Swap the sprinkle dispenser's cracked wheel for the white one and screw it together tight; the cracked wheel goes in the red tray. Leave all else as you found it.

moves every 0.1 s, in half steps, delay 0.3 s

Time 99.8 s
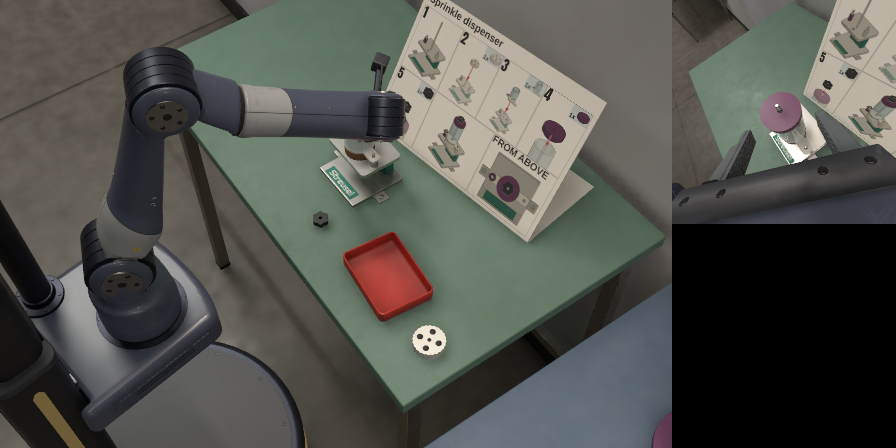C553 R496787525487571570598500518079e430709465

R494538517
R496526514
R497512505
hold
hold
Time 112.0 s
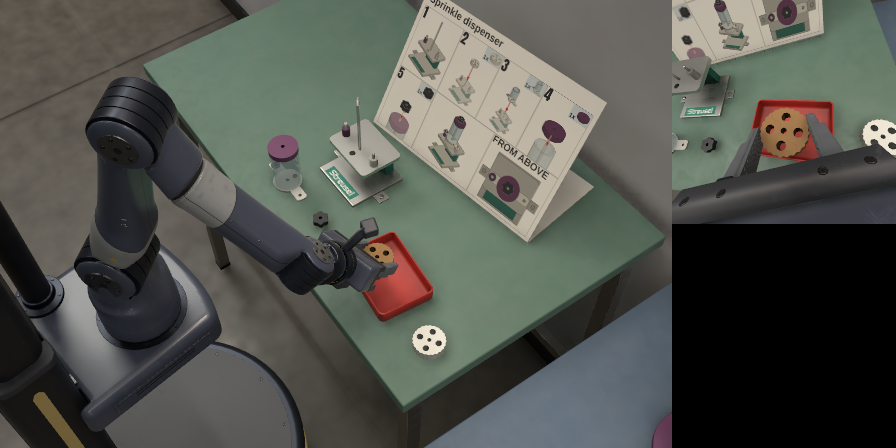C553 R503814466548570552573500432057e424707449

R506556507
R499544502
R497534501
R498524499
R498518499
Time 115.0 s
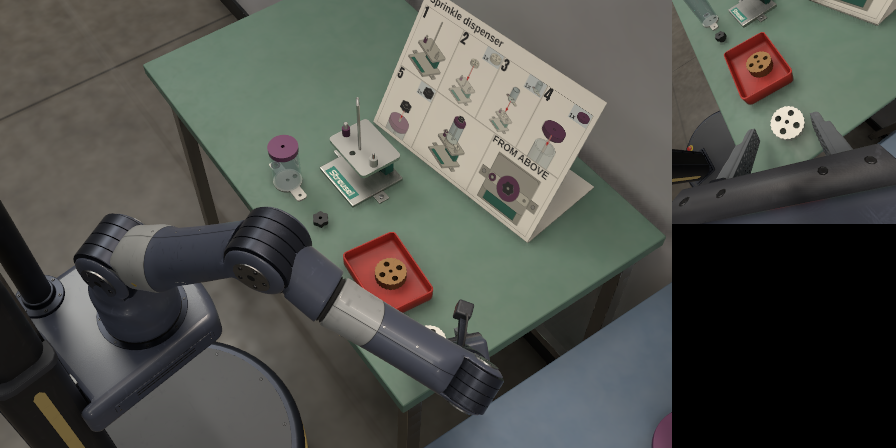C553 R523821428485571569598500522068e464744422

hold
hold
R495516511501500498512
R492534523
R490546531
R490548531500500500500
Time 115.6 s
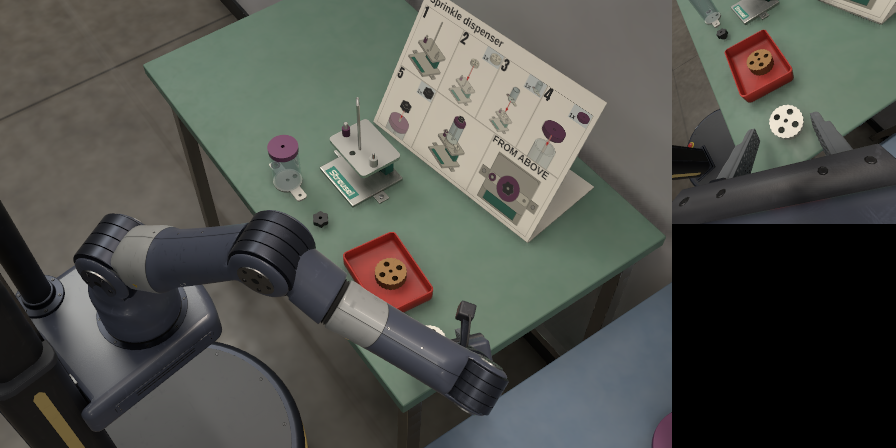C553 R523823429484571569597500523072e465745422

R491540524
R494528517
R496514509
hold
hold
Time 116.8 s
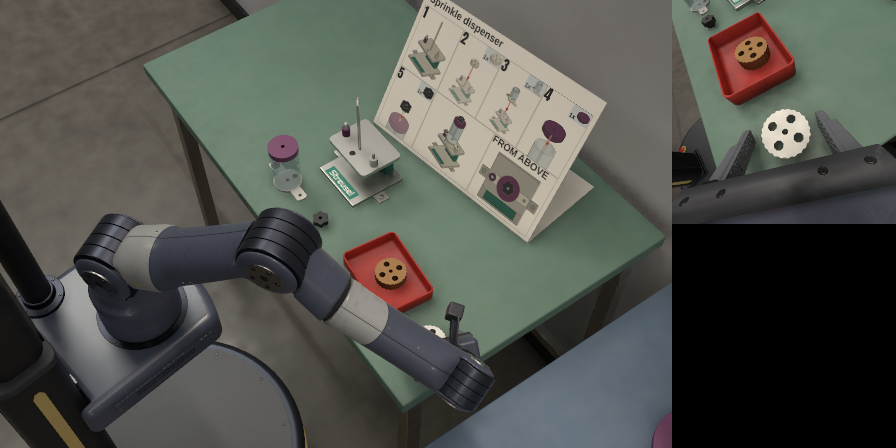C553 R521835436484571569597500523080e467747424

R499498502500500500460
R499498502500500500490
R499486502500500500490
R496466503500500500490
R493446519
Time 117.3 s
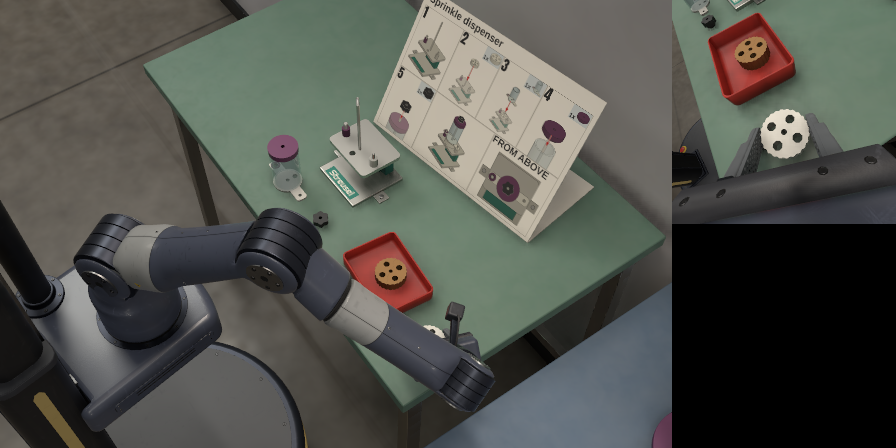C553 R521835436484571569597500523056e467747424

R486432544
R480428566
R479428578502502501500
R476432584
R474436585
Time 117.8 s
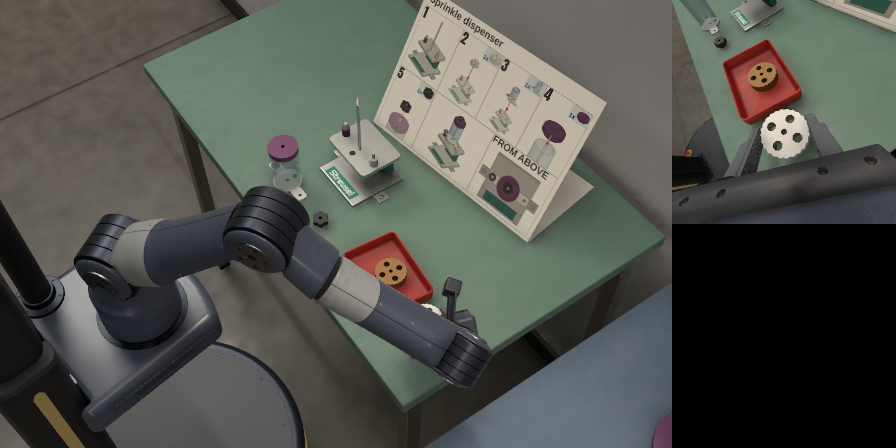C553 R519822443484571569597500523056e463739428

R475436586500500500500
R476436584
R475436586500502500500
R476438584
R476440584
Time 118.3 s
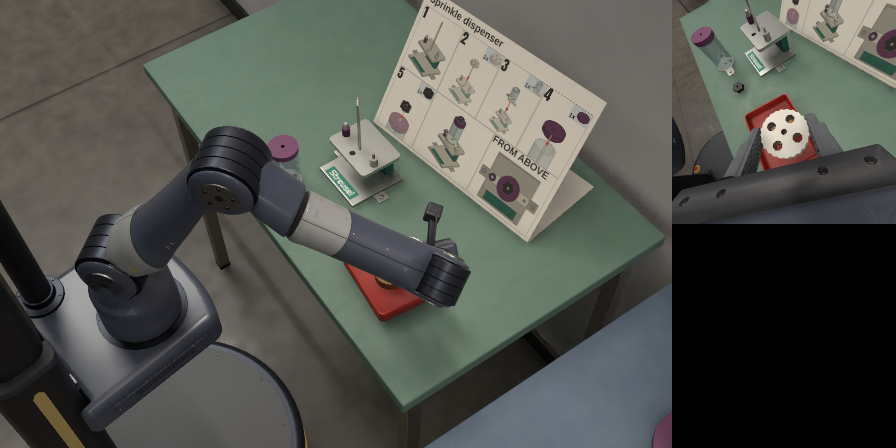C553 R513804466484571569598500522056e452724441

R475440587502502501500
R475440587
R475444587
R475448587
R475450592500502500500
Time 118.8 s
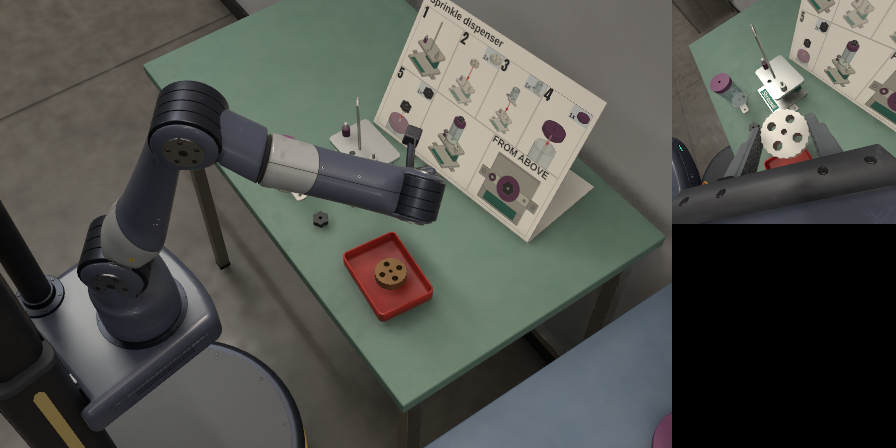C553 R506788490486571569598500520056e439713453

R474456594
R473468596
R475484592502502501500
R476500584
R480516561
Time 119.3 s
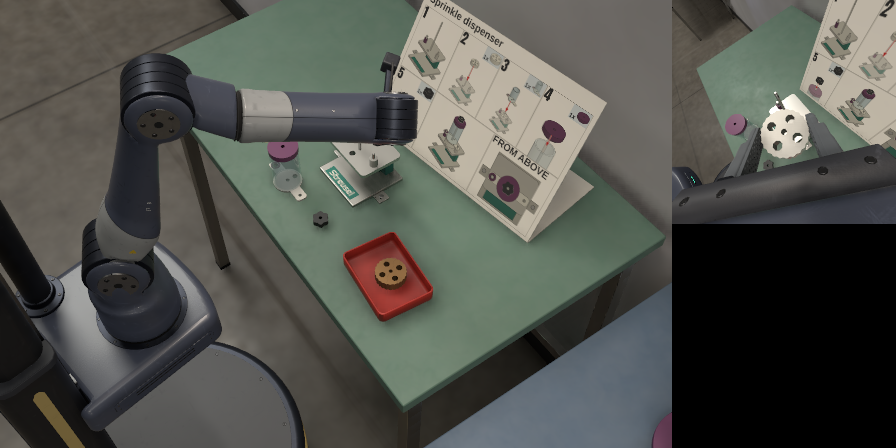C553 R499775516486571569598500519056e429709461

R489526532
R496522514
R499510502
hold
hold
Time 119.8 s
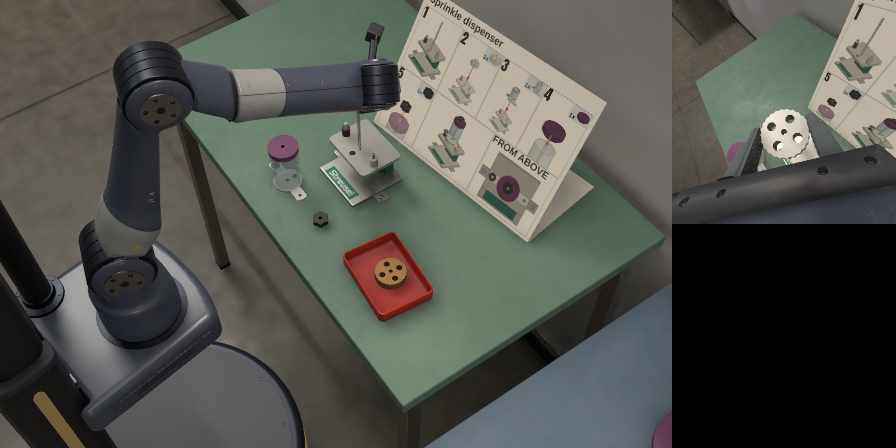C553 R494778533486570570598500519056e427708467

hold
hold
hold
R499498497
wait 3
R498508499
R498516499
R498518499
R499514497
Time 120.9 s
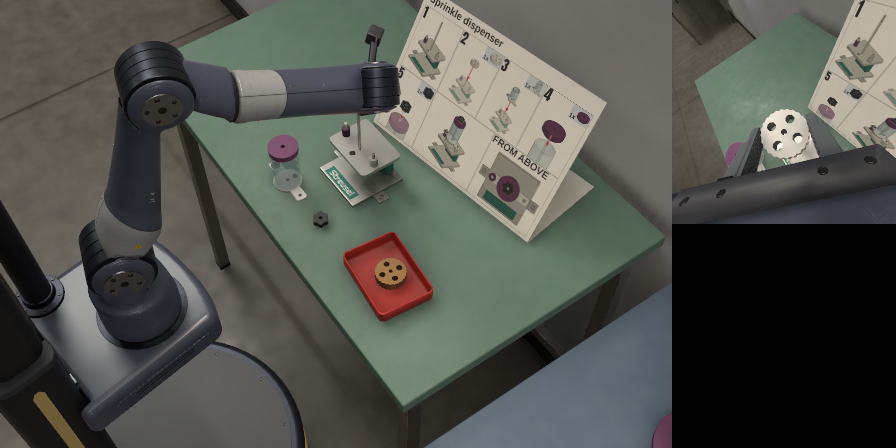C553 R494778533487570570598500519056e427709467

R499508497
R498502499
R498500499
hold
R498502499
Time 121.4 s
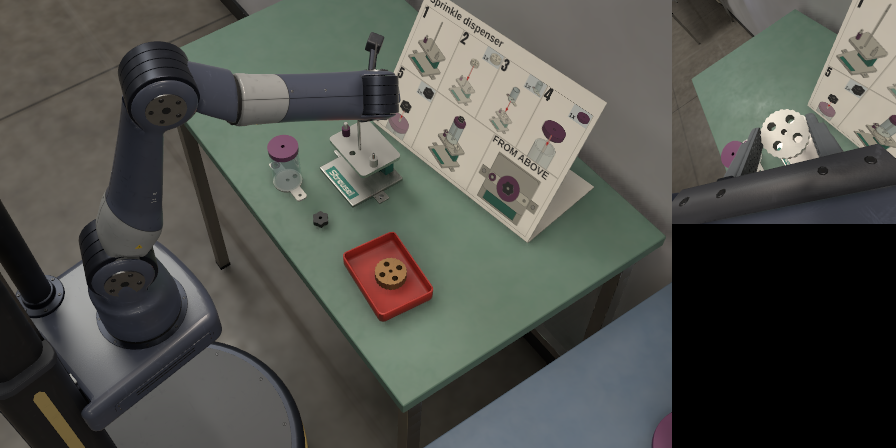C553 R494782532487570570598500519056e428709467

R498520499
R498540499
R498558499500500500500
R499568497
R499574497
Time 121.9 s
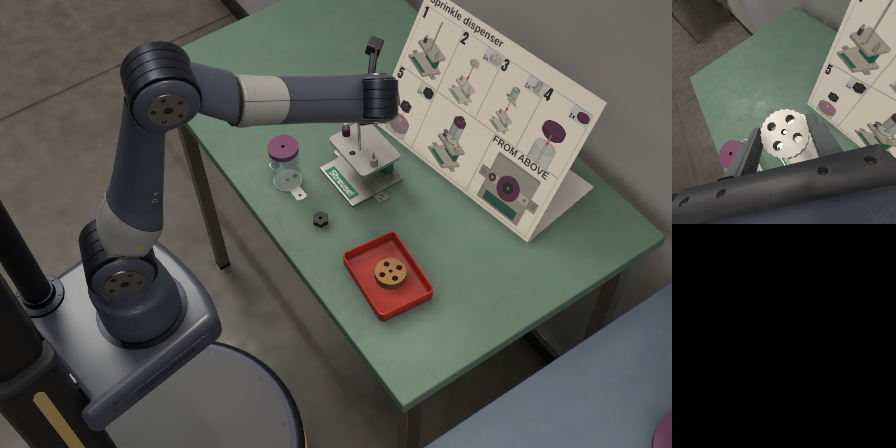C553 R494785533487570570598500519056e429709468

R498574499
R498568499498502499500
R499562497
R499546497
R498532499
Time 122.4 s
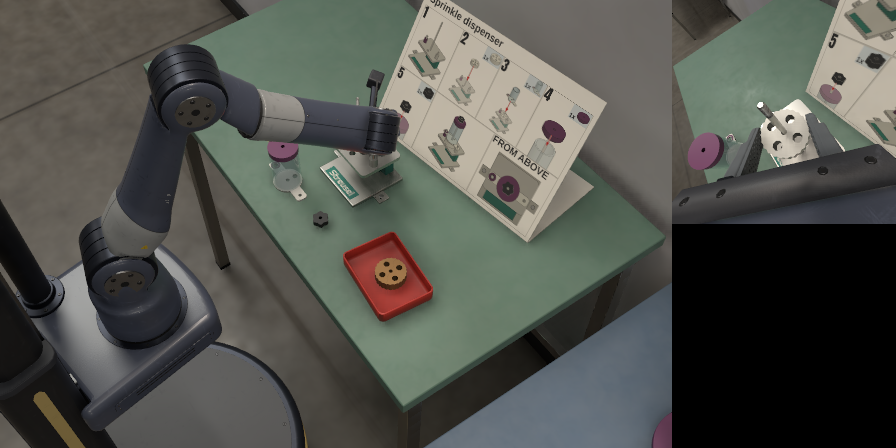C553 R495807533487570570598500518056e439714471

R498522499
R499516497
R499508497
hold
hold
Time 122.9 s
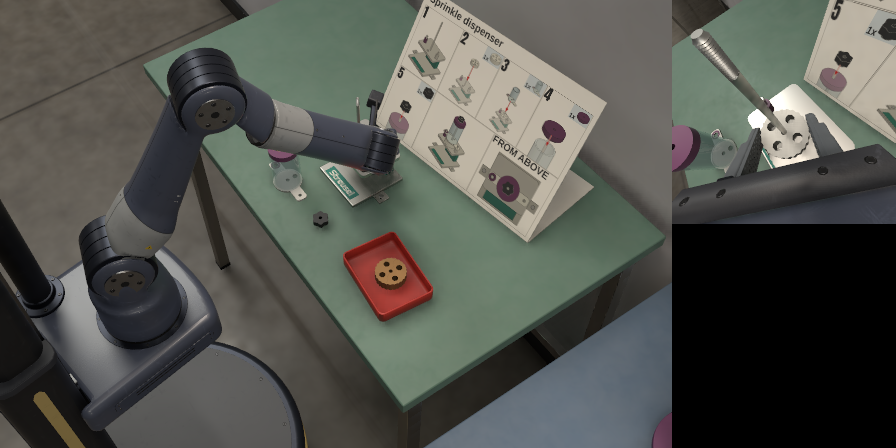C553 R495815533488570570598500518056e443717472

R498504499499500502522
R498502499
hold
R500496496
R502486481
R506474463
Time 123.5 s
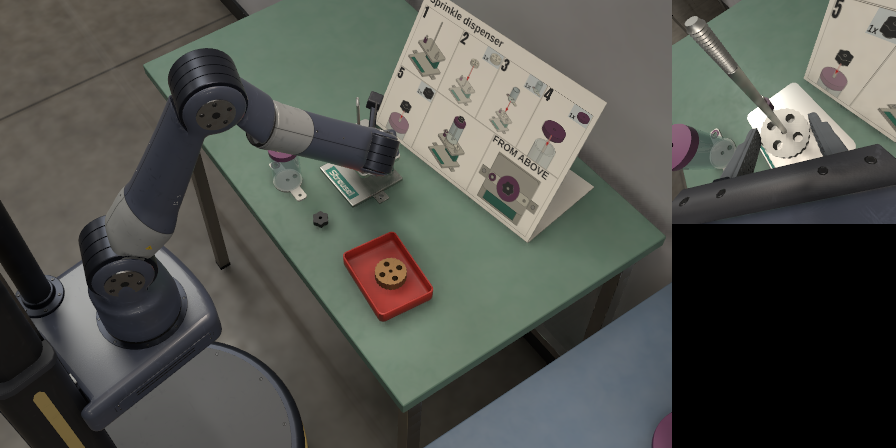C553 R495816533487570570598500518071e443718472

R509460447
R510452441
R503454451
R493460468
R467472487
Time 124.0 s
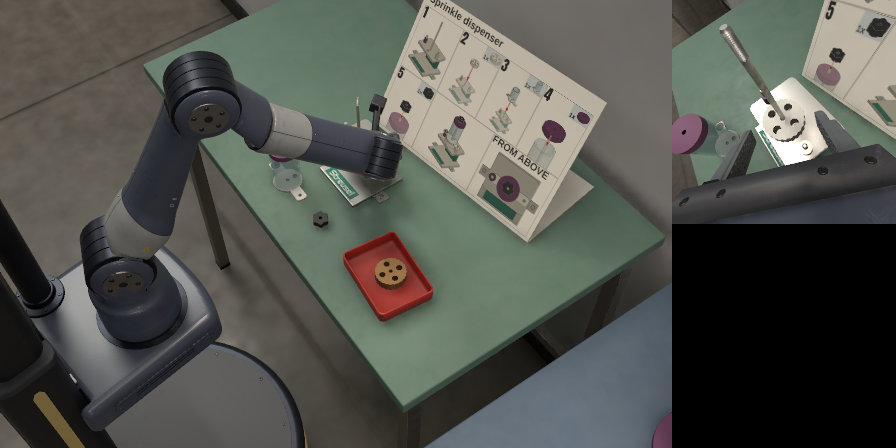C553 R496811525487570570598500518078e441715468

R437486497
R418492501
R407496501
R405498500
R409502501
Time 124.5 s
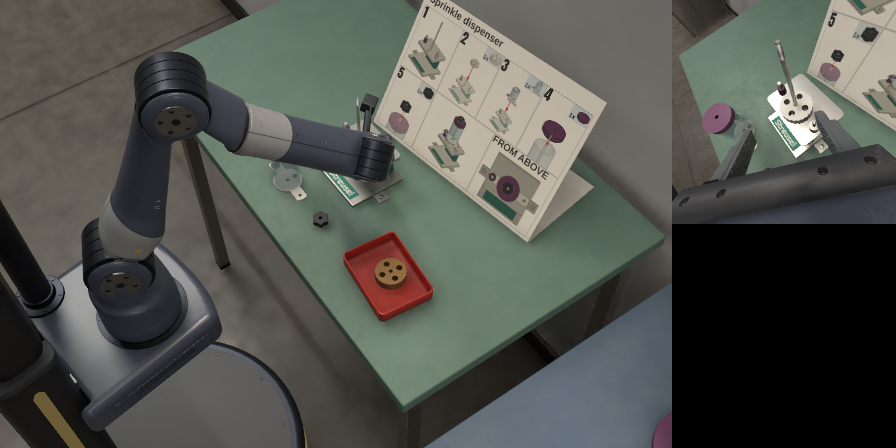C553 R490802518487570570598500518078e431710464

R419508504
R438512506497500501500
R463518509
R484522510
R497514507
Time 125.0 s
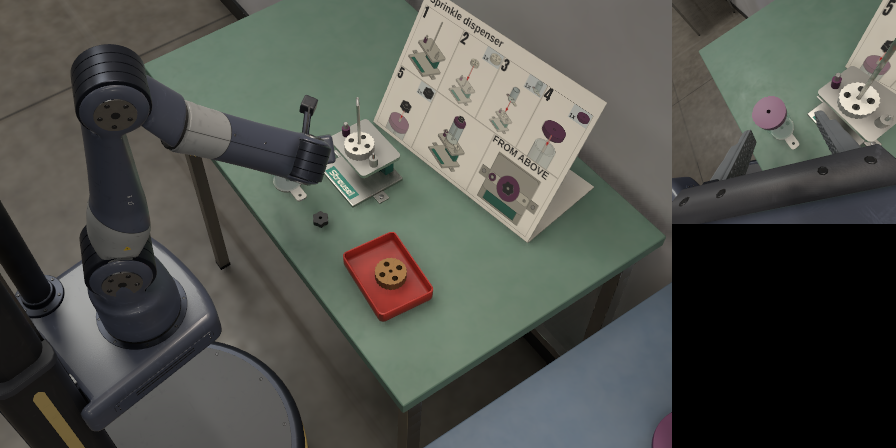C553 R465802518488570570598499518078e413704461

hold
hold
R498518508
R496536518
R496552527
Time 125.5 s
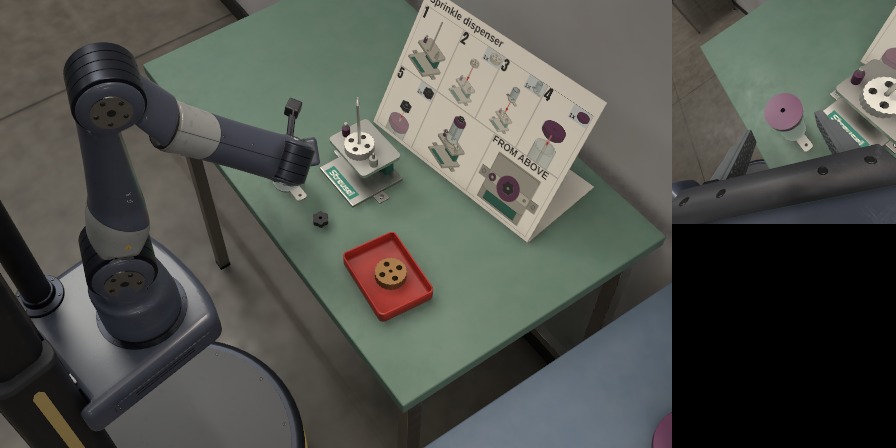C553 R460806521487571569598500518078e412704462

R497560530
R495556529
R496546522
R497534516
R497524512
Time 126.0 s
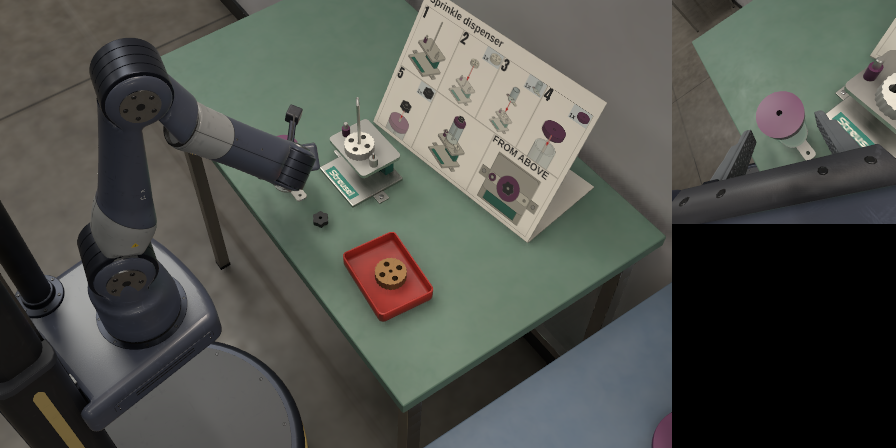C553 R459817526487571569598500518078e422707467

R497514505
hold
hold
R498498499500498500460
R498500499500498500460
